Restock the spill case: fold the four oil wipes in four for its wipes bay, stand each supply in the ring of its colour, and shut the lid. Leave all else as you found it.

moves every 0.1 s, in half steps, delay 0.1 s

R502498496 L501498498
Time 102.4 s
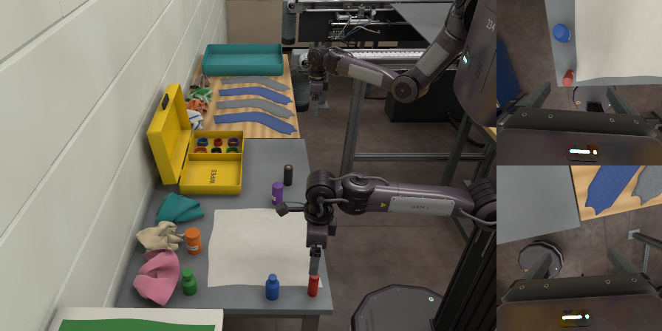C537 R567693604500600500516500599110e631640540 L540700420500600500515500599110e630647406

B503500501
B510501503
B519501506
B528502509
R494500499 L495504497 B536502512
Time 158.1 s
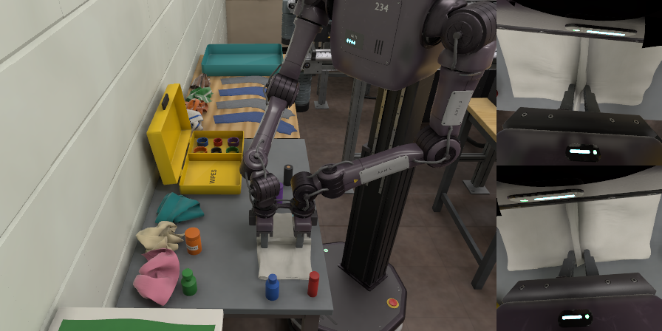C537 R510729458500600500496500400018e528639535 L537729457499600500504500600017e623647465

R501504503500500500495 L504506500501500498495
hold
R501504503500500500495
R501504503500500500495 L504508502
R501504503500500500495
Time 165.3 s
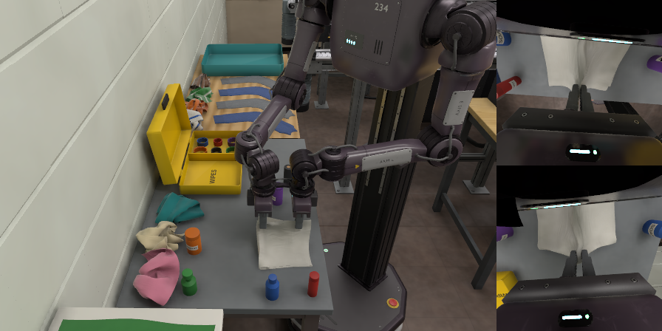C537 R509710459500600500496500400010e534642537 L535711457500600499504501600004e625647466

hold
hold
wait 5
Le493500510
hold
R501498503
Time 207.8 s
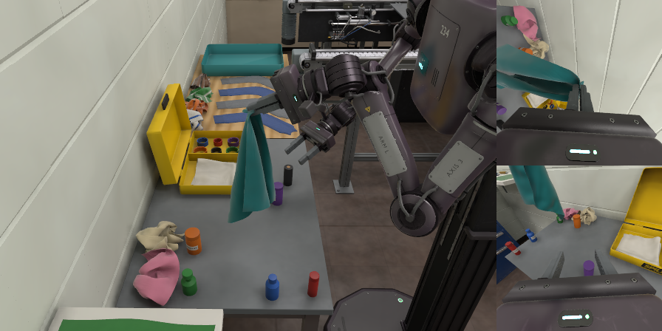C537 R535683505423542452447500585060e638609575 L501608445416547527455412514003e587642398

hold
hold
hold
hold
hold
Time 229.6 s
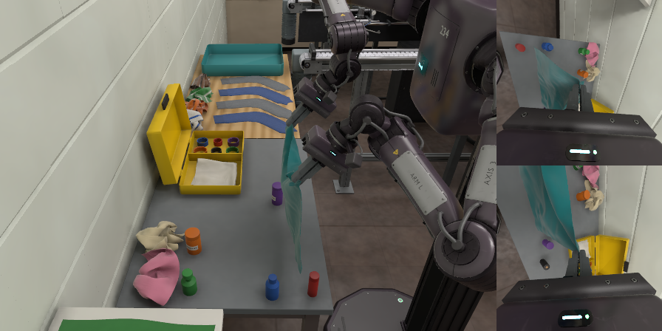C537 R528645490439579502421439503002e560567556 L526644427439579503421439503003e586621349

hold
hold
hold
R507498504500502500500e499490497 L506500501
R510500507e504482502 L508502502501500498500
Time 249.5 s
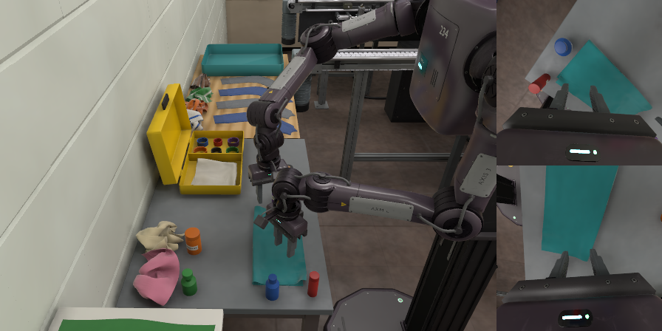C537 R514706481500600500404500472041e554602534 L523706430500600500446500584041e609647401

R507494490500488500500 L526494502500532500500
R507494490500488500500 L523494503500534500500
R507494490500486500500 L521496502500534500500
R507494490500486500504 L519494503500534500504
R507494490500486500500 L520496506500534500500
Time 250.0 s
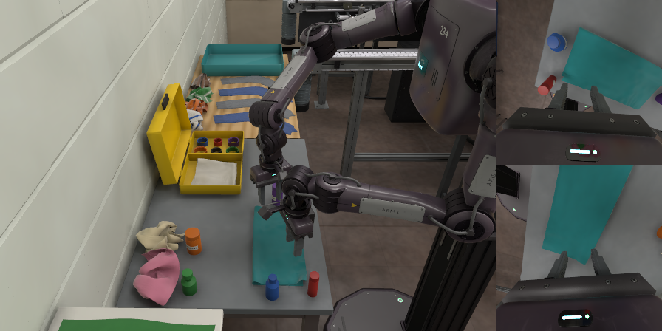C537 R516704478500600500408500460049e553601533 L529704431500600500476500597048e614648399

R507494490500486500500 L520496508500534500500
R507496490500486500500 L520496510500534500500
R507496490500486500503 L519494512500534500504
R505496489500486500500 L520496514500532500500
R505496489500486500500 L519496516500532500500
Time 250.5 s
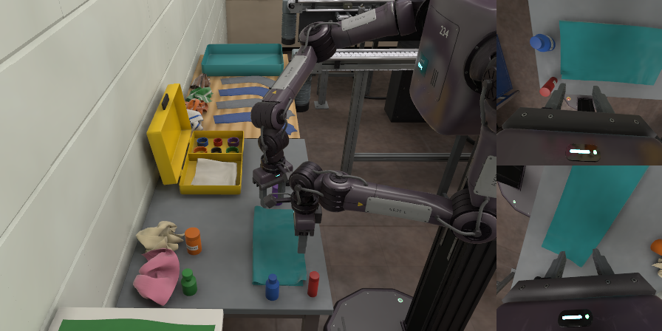C537 R517703476500600500415500448052e552600531 L534703434500600500508500600052e617648399

R506496488499486502500 L518496518500534500500
R506494488499486502504 L519496521500534500504
R506494488500486500500 L519496523500534500500
R505496487500486500500 L518498523500534500500
R505498487502486501500 L517498524500534500500
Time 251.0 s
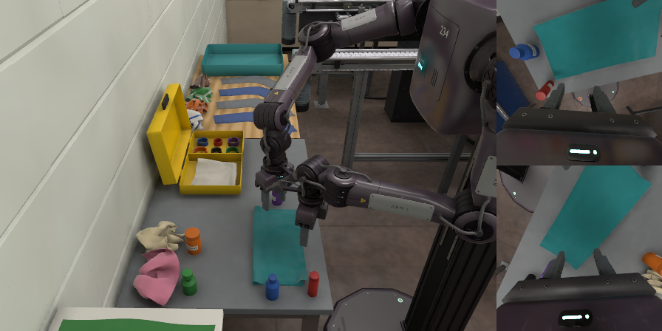C537 R518703472500600499423500436056e552599529 L539703440500600500540500592056e619648399

R506498488502486501503 L517498524500532500503
R505498489500486500500 L515498523500530500500
R505498491500488500500 L512498520500526500500
R504498493500492500500 L510498516500520500500
R504498493500494500500 L508498511500514500500
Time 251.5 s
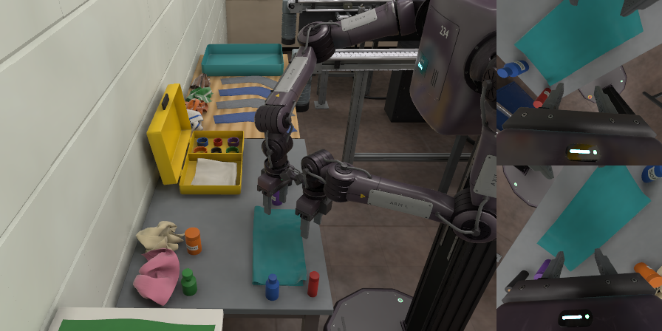C537 R519702469500600500431500427059e551599526 L542702446500600500564501577059e619648399

hold
L502500501
hold
hold
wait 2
B500498503
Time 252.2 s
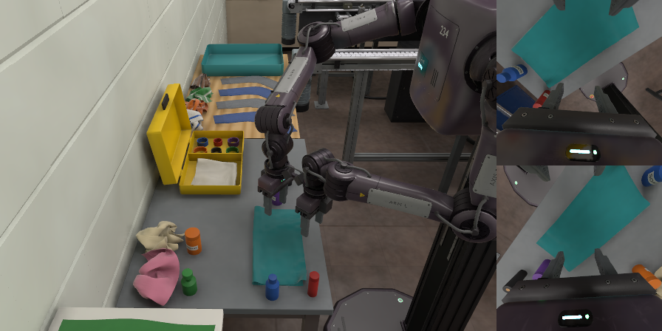C537 R519702468500600500433500426059e551598526 L543702447500600500567501574059e618648399

B501492511
L502498501 B503483523
B505474535
B507465546
B509459556
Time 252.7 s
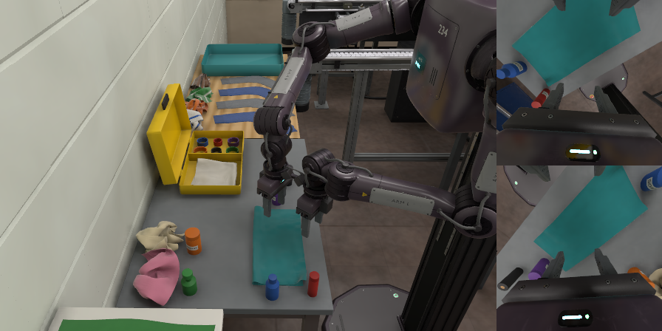C537 R518702467500600500438500422059e545598527 L543702447500600500562500578059e621648405

B510454564
B511450569
B512446573
B512445575
B512446574
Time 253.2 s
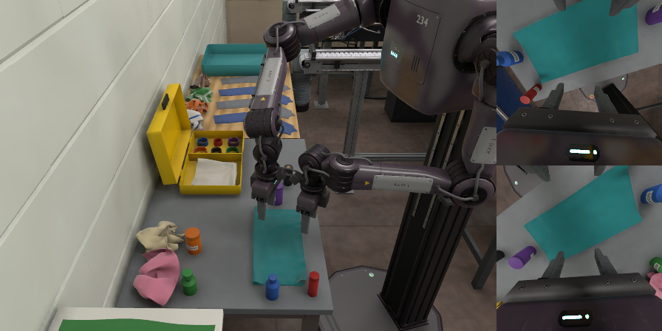C537 R512702464500600500459500409059e524599528 L541702451500600500541500591059e627648430

B512447572
B511450568
B510455562
B509461554
B507468545
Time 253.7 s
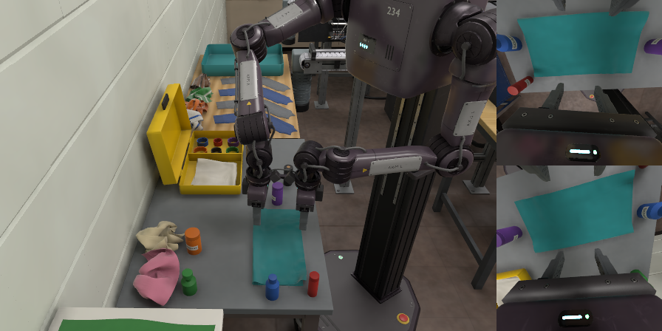C537 R506702460500600500483500402059e501599524 L538702454500600499517501598059e627648457

B504476534
B502484522
B501493510
hold
hold
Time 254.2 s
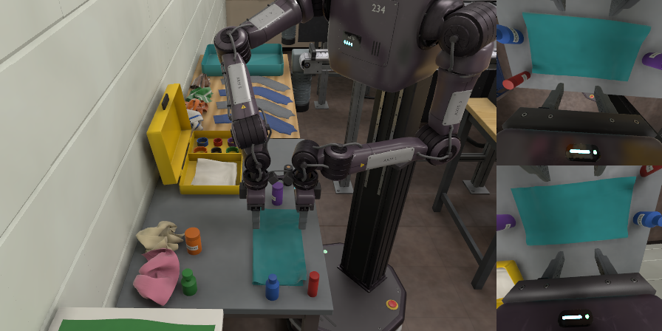C537 R504702457500600500496500400059e492599520 L537702455500600499504501600059e625648468

hold
hold
hold
hold
hold
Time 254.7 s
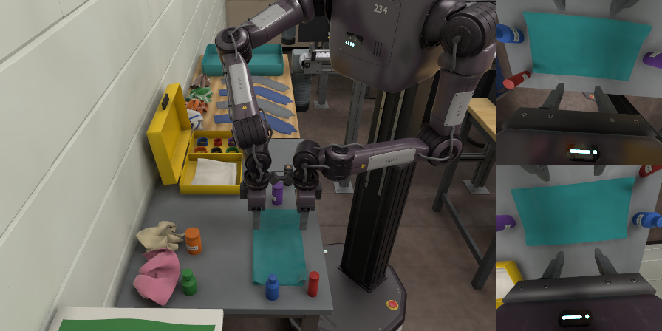C537 R505702456500600500496500400059e492598520 L537702455500600500504500600059e625648467

hold
R504508505 L500508504
R507518508 L496520507
R510530512 L493530510
R511538510 L492538512
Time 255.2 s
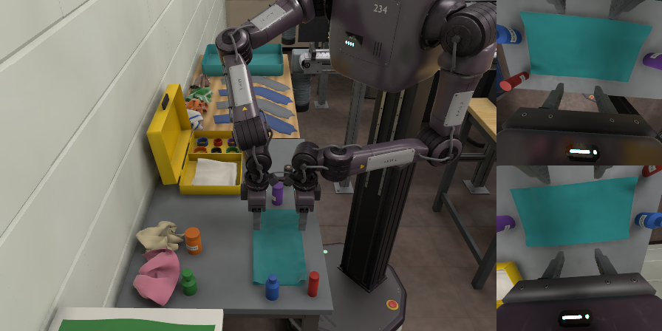C537 R505705457500600500496500400059e492600521 L536705456500600499504501600059e625648466

R509540509 L495540509
R507540504 L495540504
R506536501 L496538503
R506532501 L497532501502500501500
R504524502 L499522502
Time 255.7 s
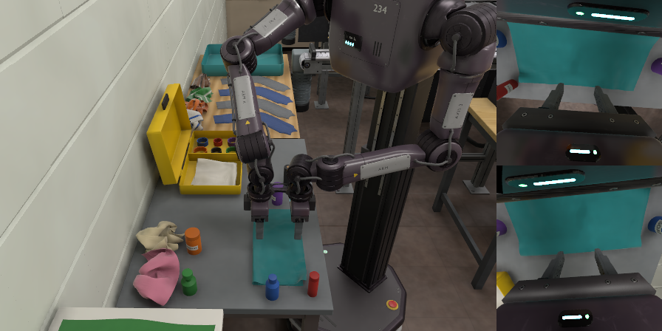C537 R507716458500600500496500400059e496605520 L534716457500600499504501600059e622648461

R503516504 L501514503
L502508501
hold
L502498501
hold
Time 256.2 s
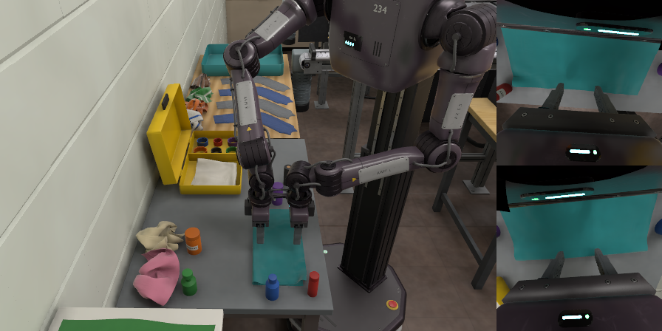C537 R507720459500600500496500400059e497608519 L534720457500600500504500600059e622648460

hold
hold
R502506501 L502506501
R502512501 L502512501
R502518501 L500518500
R502522501 L500522500
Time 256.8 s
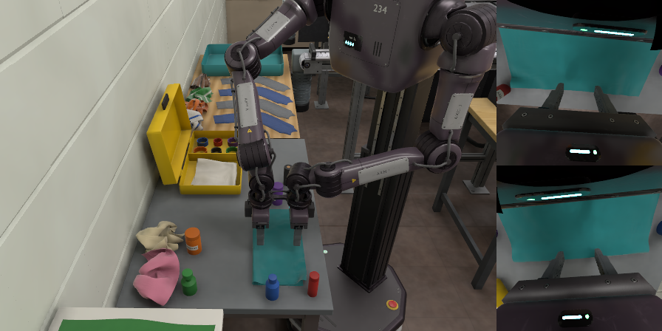C537 R507722458500600500496500400059e498608518 L534722457500600500504500600059e622648459

R502522501 L502522501
R502518501 L502518501
R502514501 L502514501
R502510501500502500500 L501510503
R502504501
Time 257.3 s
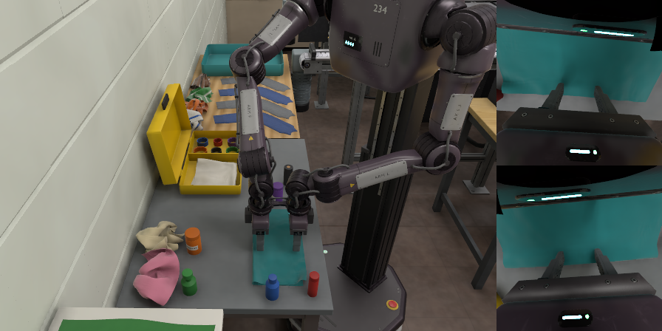C537 R507727458500600500496500400059e501611517 L534727457500600500504500600059e620647458

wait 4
R501498503
hold
L501500503
hold
R501498503
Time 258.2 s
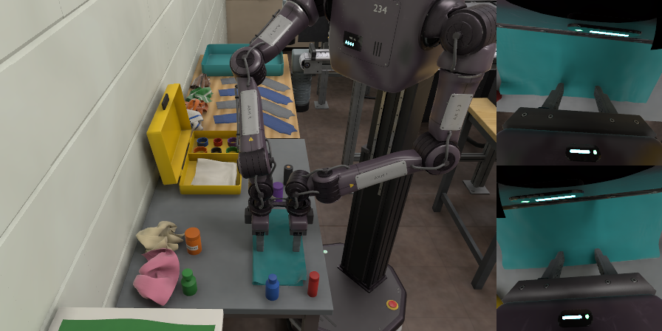C537 R507728458500600500495500400059e502612517 L534728458500600500504500600059e620647457

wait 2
R502502501 L500502500
R502504501 L502504501
R502504501 L502504501
R502504501500500500492 L502504501500500500493
hold
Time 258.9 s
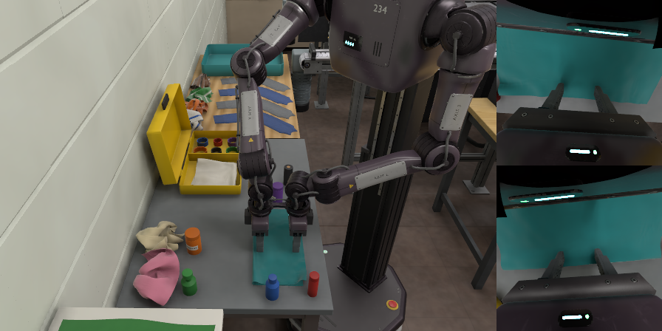C537 R507728458500600500495500400059e502612516 L534728457500600500504500600059e620647457

R501502503 L502500501500500500491
L502500501
R501502503 L502504501
L502506501
R501502503500500500492 L502506501500500500493
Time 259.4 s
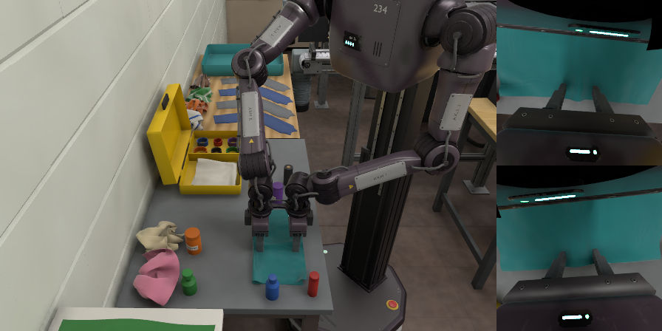C537 R507729458500600500495500400051e503613516 L534729457500600500504500600050e619647457

R501504503 L502508501
L502506501
hold
R501504503500500500492 L502506501500500500492
R501502503
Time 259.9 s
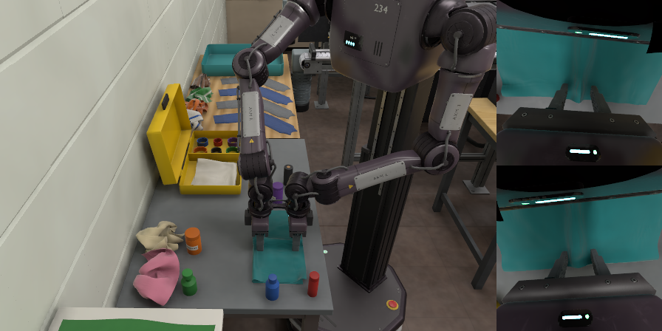C537 R507729458500600500495500400038e503613516 L534729457500600500504500600038e619647457

hold
L502504501
R501504503500498500492 L502504501500500500492
hold
hold
R501502503 L504506500
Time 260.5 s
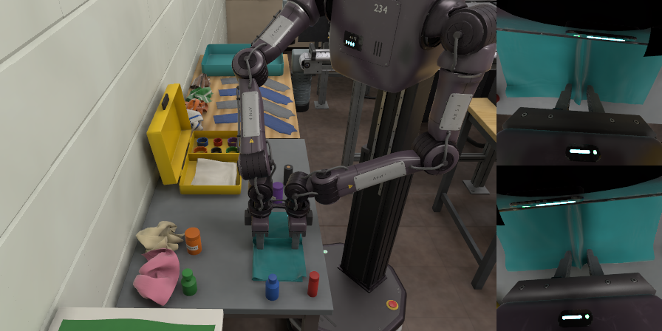C537 R507729458500600500496500400029e503613516 L533729458500600500504500600029e619647457

R501502503500500500492 L504506500500500500492
hold
hold
hold
R501504503500500500492 L504506502500500500490
L504506502500500500490
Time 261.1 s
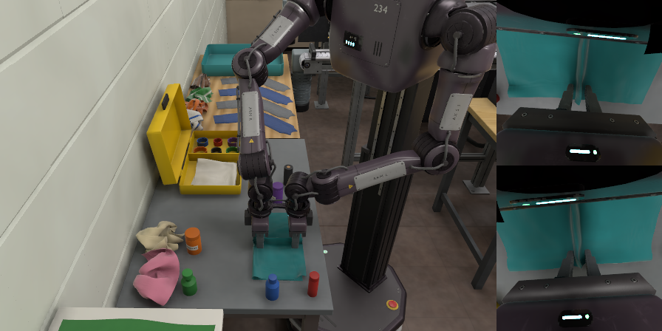C537 R507729458500600500496500400015e503613516 L533729457500600500504500600015e619647457

hold
hold
R502502505501500498493 L504506500500500500496
hold
R501504503
hold
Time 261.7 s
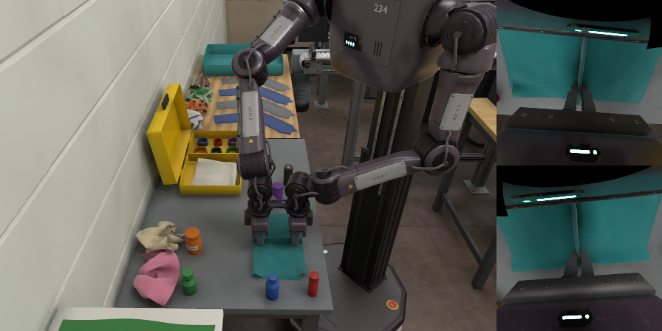C537 R507729458501600500496500400007e503613516 L533729457500600500504500600008e619647457

L504506502500500500495
hold
hold
hold
hold
hold
hold
hold
hold
hold
R501502503
hold
R501504503
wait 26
R501502503
hold
R501504503
hold
hold
hold
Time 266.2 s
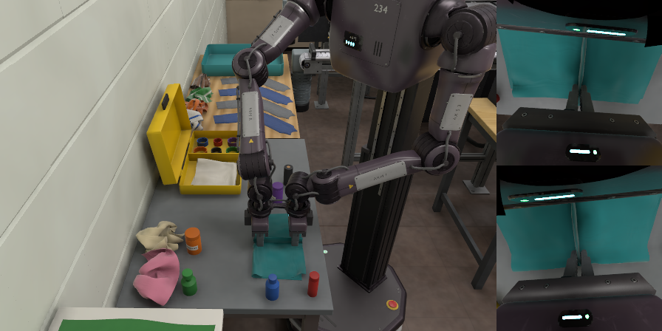C537 R507729458501600500496500400007e503613516 L533729457499600500504500600004e619647457

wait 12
Le501502521
Le503502533
L504506502e502502530
Le499502529
Le494500529
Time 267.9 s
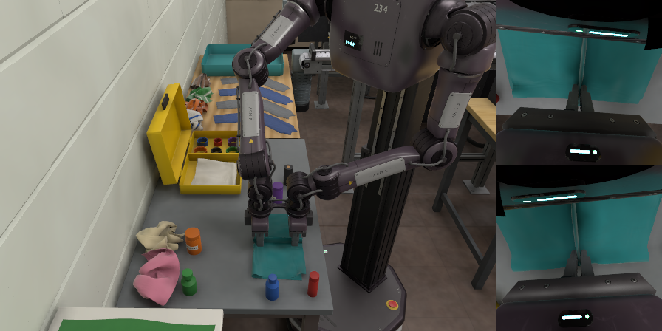C537 R507729458501600500496500400007e503613516 L533729457500600500504500600004e620648462

Le492500529
Le489500530
Le485498528
L504504502e484496528
R501496503 L504498500e488498519
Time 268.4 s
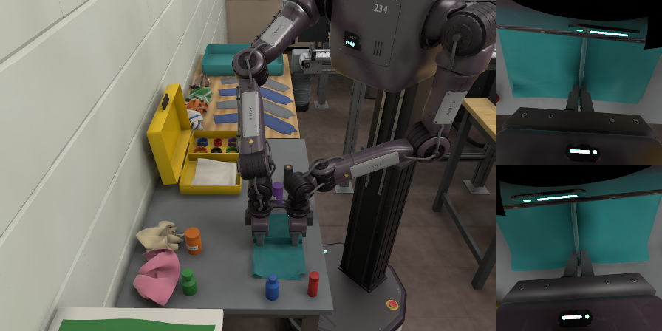C537 R507729458501600500496500400007e503613516 L533729457499600500504500600004e619647470

R503486504501500503500 L504488500499500497500e496500503
R501472503501500503495 L503472499e502502492
R502460501 L500460500
R501456503 L501458503
R501456503 L499458502
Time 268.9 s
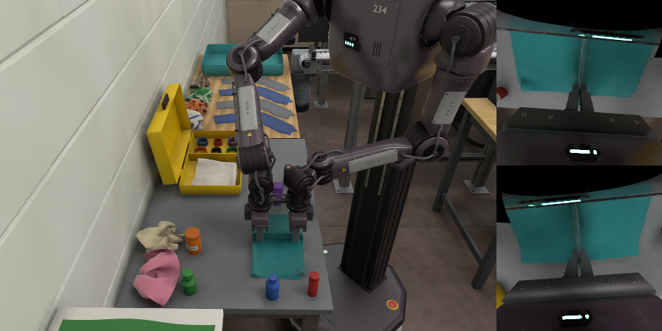C537 R507723458500600500496500400005e500610518 L534723457501600500504500600004e619648471

R499456502 L498458499
R499458502 L498458499
R497458501500502500500 L497458501500502500500
R497458501497504501500 L497458501498504499500
R495458502496508500500 L494458499496508500500
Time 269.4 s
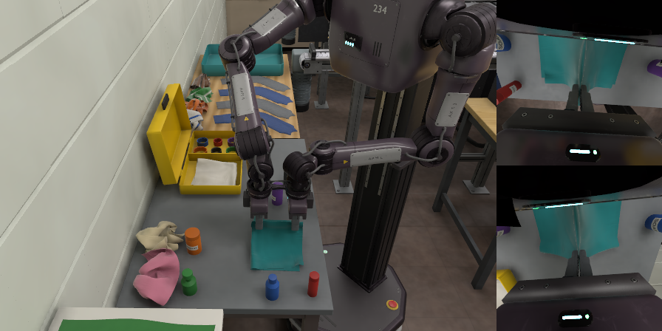C537 R507712459500600500495500400003e494604521 L533712457500600500505500600004e621648466

R493458505496512500500 L490458497495512502500
R489458508495514502500 L488458496495512502500
R487458509493514501500 L487458495493512501500
R487460509493512501500 L485460494493514501500
R488464510493512501500 L485464494494514499500
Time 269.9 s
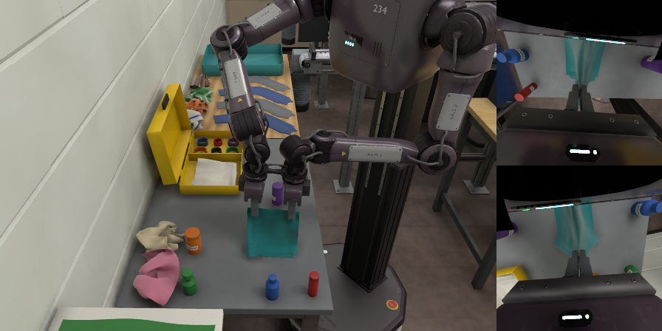C537 R503699460498600494483494402003e489600529 L529699456499600494516506599004e619647458

R491468509493516501500 L485468494495516502500
R490472511495518502500 L485472494494518504500
R490474511494520504500 L485474494494520504500
R489476512494520504500e491488522 L485474494492520503500
R489478512494520504500 L484478496492520503500
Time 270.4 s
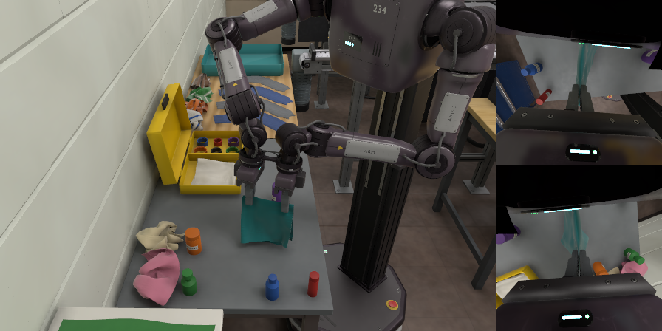C537 R500691463495599488468487406003e485597537 L524691454496599488532513594004e615646452

R489480512494520504500 L482480495494520504500
R491480513492520503500 L481480493494520504500
R491480513492520503500 L480478494493522505500
R490480511494522504500 L480480494493522505500
R488480510494520504500 L480480494494520504500
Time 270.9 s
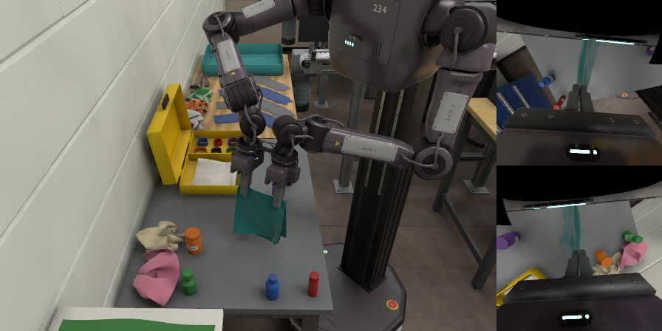C537 R496686466489598483451480415003e483595545 L518686453489598483550520584004e612645449

R485480508493520505500 L479478494494520504500
R486478506494520504500 L477478493494520504500
R486478506495520504500 L474478494495520506500
R486478506495520506500 L472478493495520506500
R482478504495522506500 L471478492495520506500
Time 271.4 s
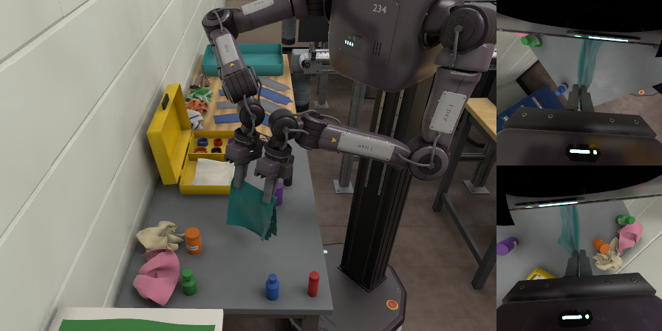C537 R492680468482596480436473428003e482593549 L511680451482596480564527572004e609644448

R482478504495522504500 L469478491495520506500
R485480503495518504500 L471480492495520504500
R486482502495516504500 L474482494495516504500
R487484503497512505500 L480486494495512504500
R495488502498508504500 L487488495496510503500
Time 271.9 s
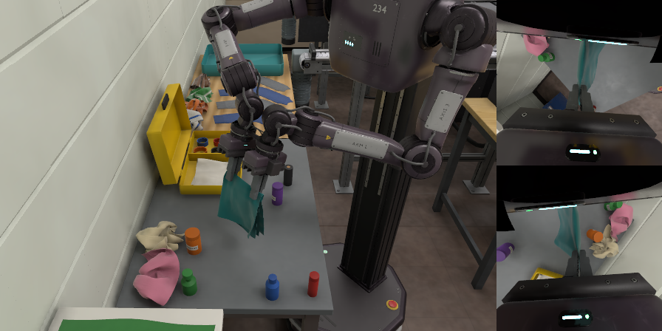C537 R487675469475595480426468441003e481592551 L503676449475595479573533560004e605644448

R500494500499506502500
hold
L503498499
hold
hold
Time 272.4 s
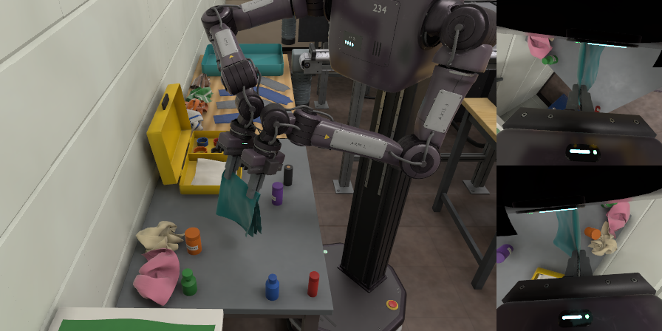C537 R486674469472594480424466444003e481592551 L501674448473594479576534556004e604643448

hold
hold
L505500498
R504498500
L503498499
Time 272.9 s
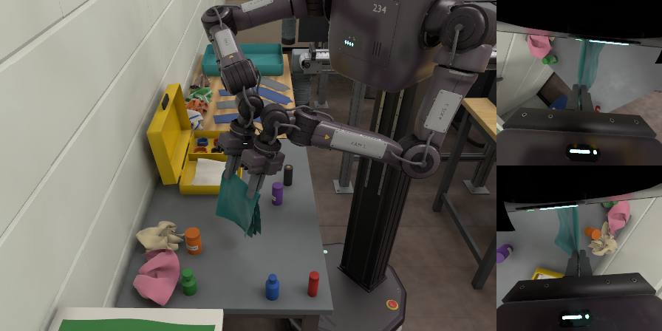C537 R486674469472594480424466444003e481592551 L501674448473594479576534556004e604643448

hold
hold
hold
hold
hold
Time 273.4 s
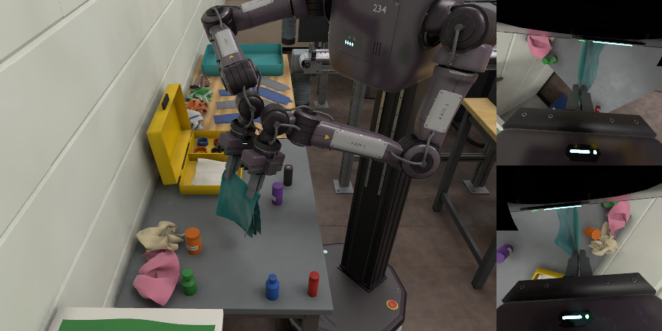C537 R486674469472594480424466444003e481592551 L501674448473594479576534556004e604643448

hold
hold
hold
hold
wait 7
B500500498
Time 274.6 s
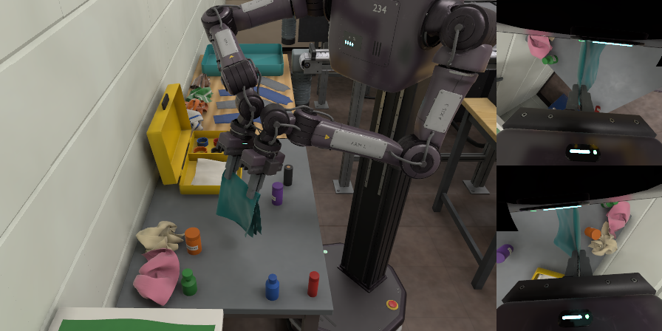C537 R486674469472594480424466444003e481592551 L501674448473594479576534556004e604643448

B500500491
B500499479
B500499466
B500499455
B500498445
